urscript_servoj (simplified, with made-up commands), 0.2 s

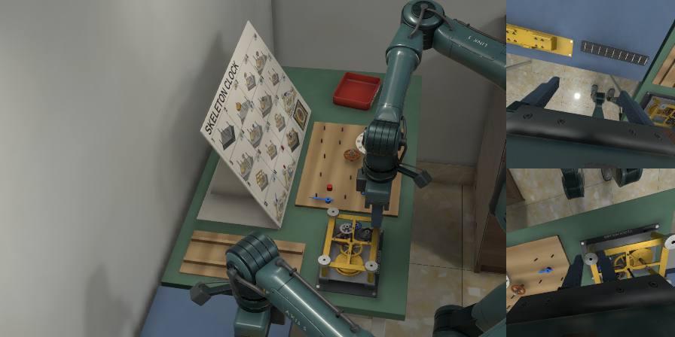R joints 101 33 -108 119 -87 76 84, 363 -96 75, 0 0 -100, -1 100 0, 29. L joints 98 51 -88 85 94 -98 34, 515 307 173, 0 0 -100, 0 -100 0, 110. Torso joints 336. Base. Camera 323 913 1139, 21 -70 -68, -97 -22 -7
right: servoj([1.7671, 0.5759, -1.8805, 2.0812, -1.5186, 1.3210, 1.4657])
right: rq_move(187)
left: servoj([1.7021, 0.8919, -1.5434, 1.4842, 1.6417, -1.7055, 0.5991])
left: rq_move(0)
set_torso([0.336])
set_base([0.000, 0.000, 0.0000])

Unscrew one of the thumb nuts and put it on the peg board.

right: servoj([1.7813, 0.5716, -1.8961, 2.0812, -1.5110, 1.3079, 1.9971])
